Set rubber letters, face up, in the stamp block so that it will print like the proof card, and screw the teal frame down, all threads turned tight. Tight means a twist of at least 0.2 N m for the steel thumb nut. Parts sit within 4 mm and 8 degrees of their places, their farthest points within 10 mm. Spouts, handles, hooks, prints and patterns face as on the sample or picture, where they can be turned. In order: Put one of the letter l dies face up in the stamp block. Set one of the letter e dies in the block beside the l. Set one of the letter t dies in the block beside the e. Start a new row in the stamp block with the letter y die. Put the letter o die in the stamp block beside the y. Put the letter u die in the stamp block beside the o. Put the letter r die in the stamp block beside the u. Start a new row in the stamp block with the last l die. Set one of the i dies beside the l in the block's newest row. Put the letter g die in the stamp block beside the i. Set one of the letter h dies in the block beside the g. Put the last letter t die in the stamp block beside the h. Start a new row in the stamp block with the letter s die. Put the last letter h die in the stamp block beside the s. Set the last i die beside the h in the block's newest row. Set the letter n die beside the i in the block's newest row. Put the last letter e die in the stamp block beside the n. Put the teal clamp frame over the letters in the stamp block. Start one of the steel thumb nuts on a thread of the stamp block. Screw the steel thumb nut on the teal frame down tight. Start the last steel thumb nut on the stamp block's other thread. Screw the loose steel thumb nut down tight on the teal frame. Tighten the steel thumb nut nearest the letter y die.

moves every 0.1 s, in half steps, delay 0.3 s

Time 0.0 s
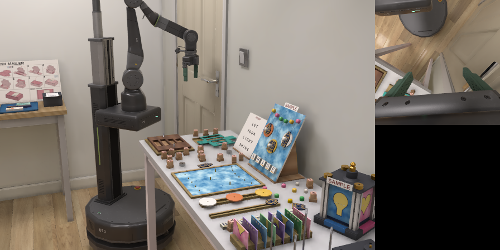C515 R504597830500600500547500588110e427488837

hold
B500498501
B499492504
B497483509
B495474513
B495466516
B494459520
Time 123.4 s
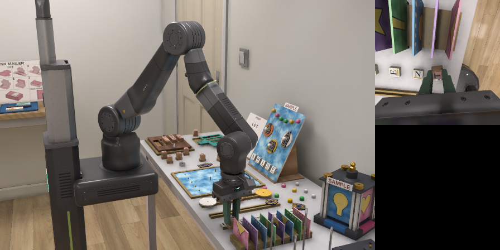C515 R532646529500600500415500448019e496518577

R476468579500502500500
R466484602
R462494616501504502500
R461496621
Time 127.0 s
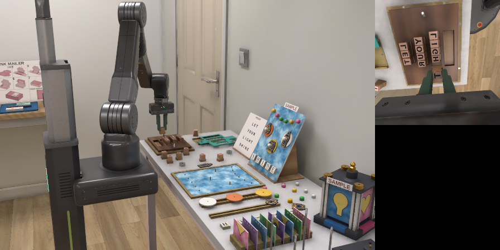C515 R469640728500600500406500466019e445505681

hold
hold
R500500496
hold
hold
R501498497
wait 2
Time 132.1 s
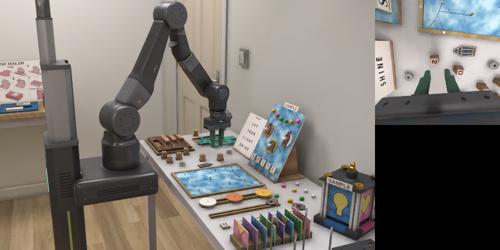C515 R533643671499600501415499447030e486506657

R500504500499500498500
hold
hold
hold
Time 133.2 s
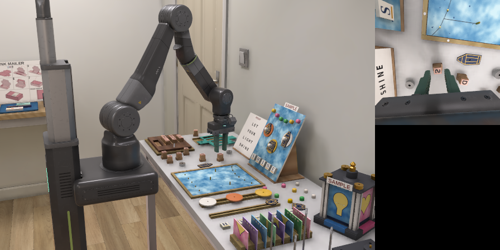C515 R534646670500600500415500447030e488508658

R497514499500498500500
R497518499
R497520499
R497520499
R497516499
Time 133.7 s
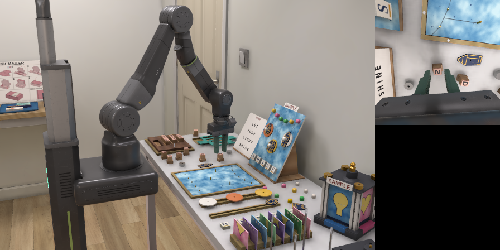C515 R534648670499600500416499446030e490509660

R500508500
R499502498
hold
hold
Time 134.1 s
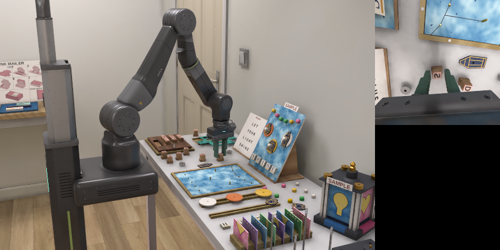C515 R534652670499600500416499446030e492511661

R499498498500498500470
hold
hold
hold
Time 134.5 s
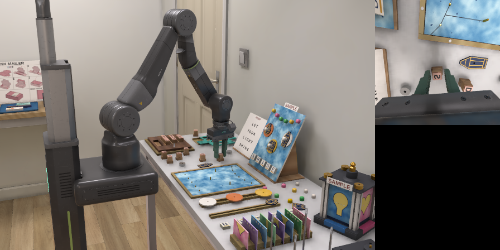C515 R534652670500600500416500445030e492512661

hold
hold
hold
hold
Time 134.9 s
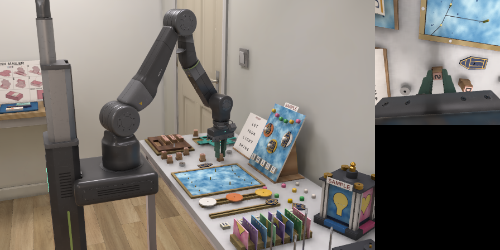C515 R534652670500600500416500445019e492512661

R498490501
R498476501
R497456499
R497442499500504500500
R487440505500518500500
R475450513500536500500
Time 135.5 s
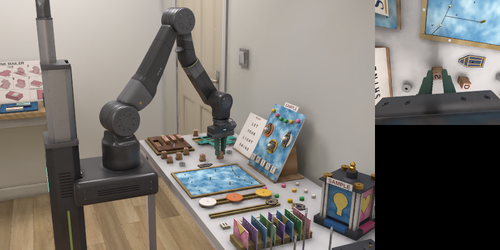C515 R534645670500600500416500445019e489508659

R458468523500560500500
R443484529500580500500
R432492534500594500500
R430496538500600500500
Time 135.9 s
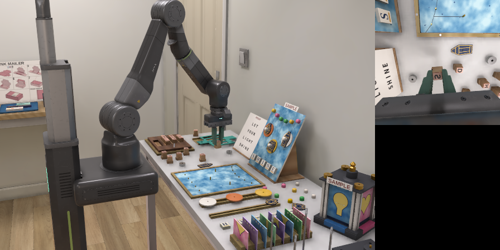C515 R527636674500600500403500478019e479502656

R430500538500602500500
R430500538501604502500
R430498538503604501500
R430498535502602499500
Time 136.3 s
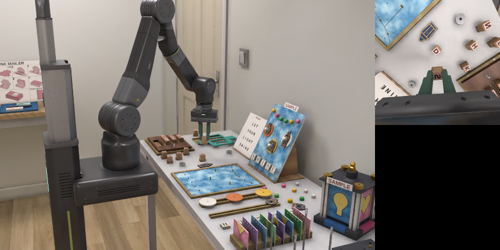C515 R514636681500600499409501542019e470499658

R430498535500602500500
R430500538501604502500
R430500538501604502500
R431498537501602502500
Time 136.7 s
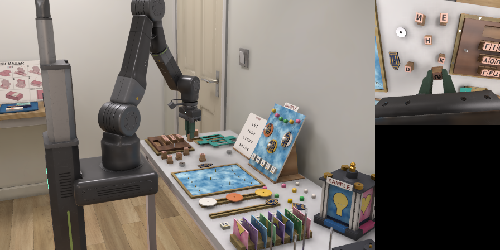C515 R498636690501600500465501594019e461498661

R431498537503602501500
R430498535502602499500
R432500534500600500500
R437504534501594502500
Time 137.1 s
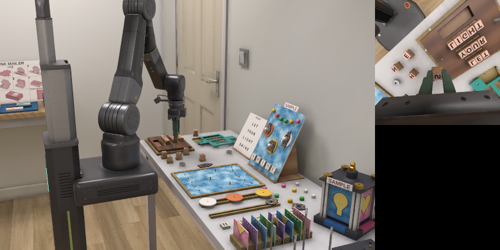C515 R481636699500600500549500587019e452497664

R451510526501574502500
R466516516501552502500
R481516508501530502500
R495514503500512500500
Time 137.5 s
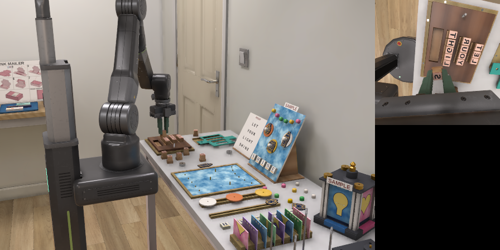C515 R470637706500600500589500547019e445498667

hold
hold
hold
hold
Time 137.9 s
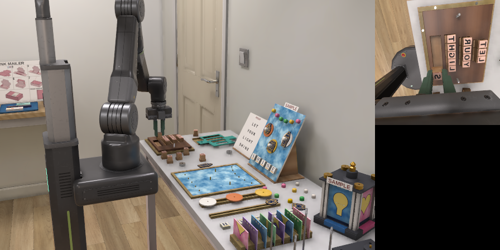C515 R467640707500600500594500534019e445499671

hold
R503500496
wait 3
R501504497
R501510497
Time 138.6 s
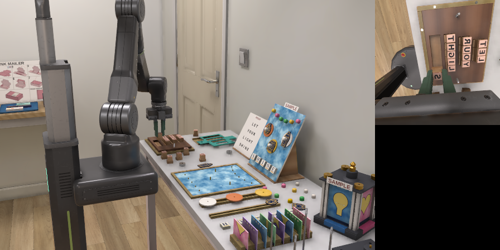C515 R467640707500600500594500534019e445499671

R501518497
R501524497
R501526497
R499524498
R500520496
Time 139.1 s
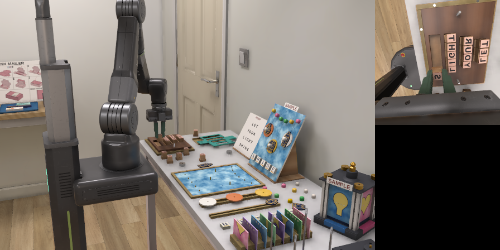C515 R468643707500600500594500534019e446501675

R502514495
R502510495
R500508496
R500506496
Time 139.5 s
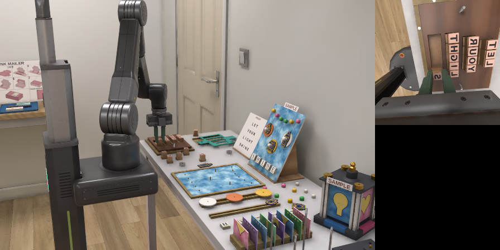C515 R468649706500600500594500534019e446504679

R501504497
hold
hold
R501502497500500500510
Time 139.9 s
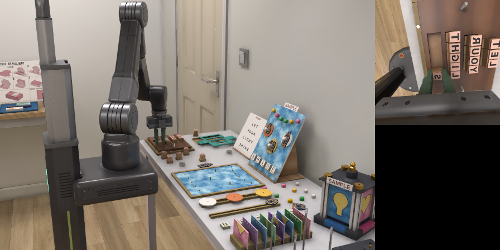C515 R468650706500600500594500534019e447505680

R501502497500500500505
hold
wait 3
R501496497
R501492497
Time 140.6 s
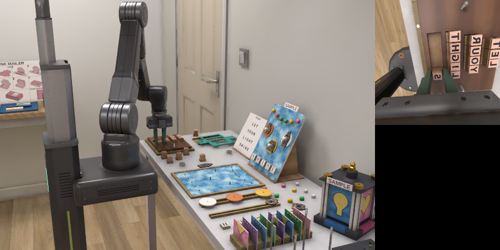C515 R468650706500600500594500534024e447505681

R499484498
R500474500
R503468494
R509466486500498500500
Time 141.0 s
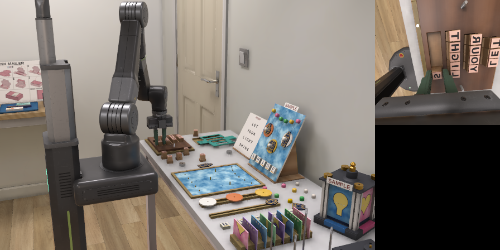C515 R468649706500600500594500534024e446504679

R519470472500498500506
R534478450500496500500
R550488428500494500500
R561496411500494500500
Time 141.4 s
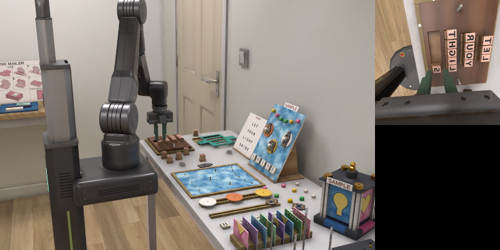C515 R470642703500600500594500535024e447499671

R563502407500494500500
R560506413500494500500
R548512429499494498500
R533520451499496498500
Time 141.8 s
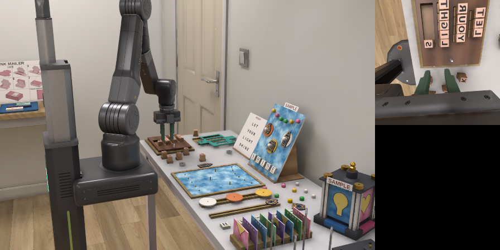C515 R481640688500600500592500538030e454497662

R519520472
R508516489
R500510496
R499504498
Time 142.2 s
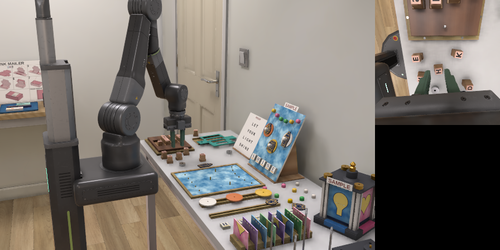C515 R490644674500600501591500542030e462498661

hold
hold
hold
R500500500
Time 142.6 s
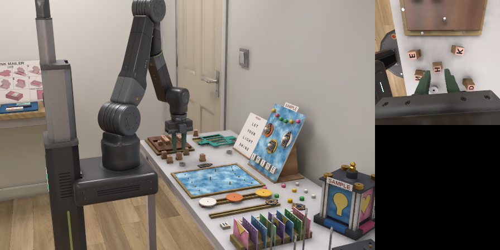C515 R490645674500600500591500542030e463499663

R498500501
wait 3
R499502498500498500500
R499508498
R500514500
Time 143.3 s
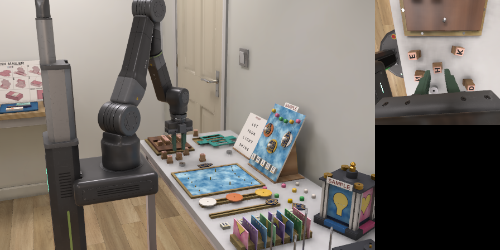C515 R490646674500600500591500542030e463499663

R500520500500498500500
R500522500
R499520498
R499514498
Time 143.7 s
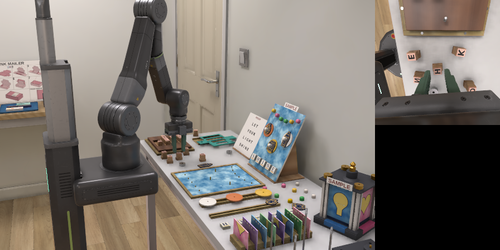C515 R490649674500600500590500543030e465501666

R499508498
R499504498
hold
hold
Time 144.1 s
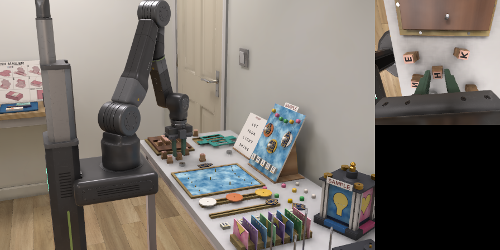C515 R490652674500600500590500543030e468504670

R499498498500500500470
hold
hold
hold
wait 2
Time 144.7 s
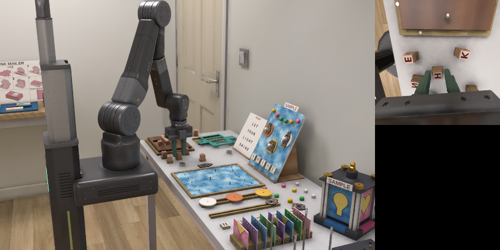C515 R490652674500600500590500543020e468504670

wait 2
R500490500
R500476500
R499456498
R499442498500496500500
R494440506500482500500
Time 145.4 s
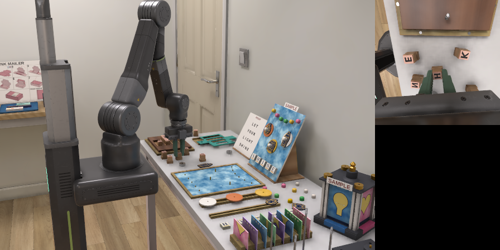C515 R490651674500600500590500543019e466502667

R490450515500464500500
R483468527500438500500
R476484536500416500500
R474494541500404500500
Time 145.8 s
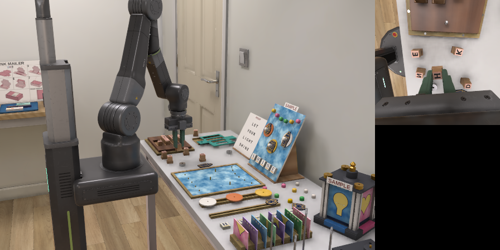C515 R489639675500600500586500552019e457495655

R473498542501398502500
R471500543501396502500
R471500543500396500500
R473500542500398500500
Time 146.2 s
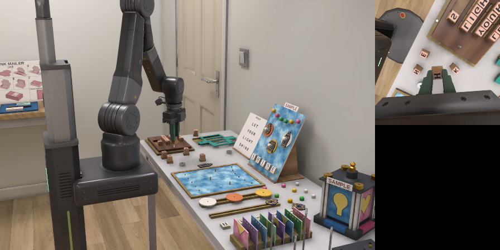C515 R483636684500600500527500596019e452494657

R473500542501398502500
R473500542501396502500
R471498543500396500500
R471498543500396500500
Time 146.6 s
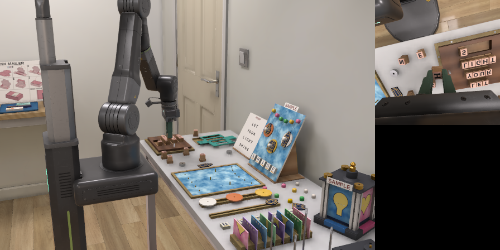C515 R477636694500600500451500587019e449495661

R473500542501398502500
R474500541501400502500
R475502538502406499500
R479510529502424499500
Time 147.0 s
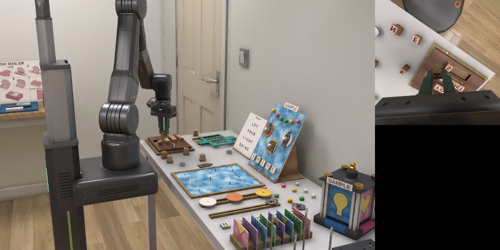C515 R471636704500600500404500527019e446497665

R485516519501446502500
R492516511501470502500
R497514504
hold
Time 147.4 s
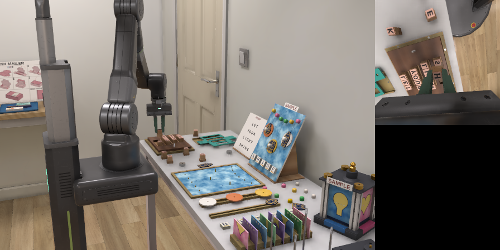C515 R466637710500600500404500473019e444499670

hold
hold
hold
R500504500
